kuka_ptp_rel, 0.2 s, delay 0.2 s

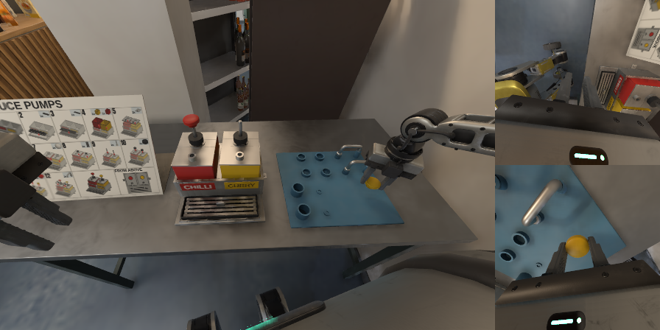R joints 95 94 -118 106 -97 68 58, 310 -480 821, 0 0 -100, -70 -71 0, 40. L joints 115 62 -94 138 -69 93 -36, 280 199 1031, 0 0 -100, 92 -38 0, 22. Torso joints 397. Base. Head -17 49. Camera 115 -23 1267, 63 -19 -75, -29 -96 0

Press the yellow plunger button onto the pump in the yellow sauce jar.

R: PTP_REL {A1 1.20, A2 -5.61, A3 3.54, A4 3.09, A5 2.02, A6 4.26, A7 8.19}
R: GRIP(30.2)
L: PTP_REL {A1 0.05, A2 0.05, A3 0.04, A4 0.10, A5 0.04, A6 0.01, A7 0.06}
